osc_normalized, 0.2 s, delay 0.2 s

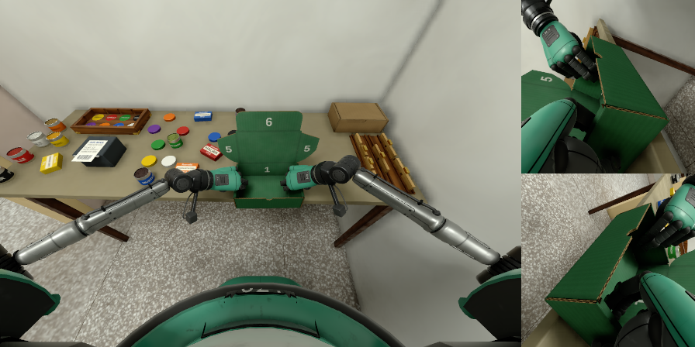R 448 -125 819, 46 -9 -88, -2 99 -11, 23, tips 15 26 124, 23 66 124, 6 63 123, -10 41 60, -21 40 55. L 450 83 817, 50 -14 -85, 0 99 -16, 3, tips 15 -37 123, 20 -55 123, 8 -56 124, -10 -44 56, -22 -42 51. Base. Head 0 49. Camera 106 -1 1345, 60 0 -80, 0 -100 0

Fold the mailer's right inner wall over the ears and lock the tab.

[-0.003, -0.012, 0.000, -0.029, 0.009, 0.011, 0.89, -0.004, 0.021, -0.007, -0.004, -0.016, 0.001, -0.002, -0.018, -0.003, 0.000, 0.000, 0.000, -0.003, 0.000, -0.006, 0.000, 0.000, 0.000, 0.000, 0.000, 0.000, 1.00, 0.000, 0.000, 0.000, 0.000, 0.000, 0.000, 0.000, 0.000, 0.000, 0.000, 0.000, 0.000, 0.000, 0.000, 0.000, 0.000, 0.000, 0.000, 0.000, 0.000]
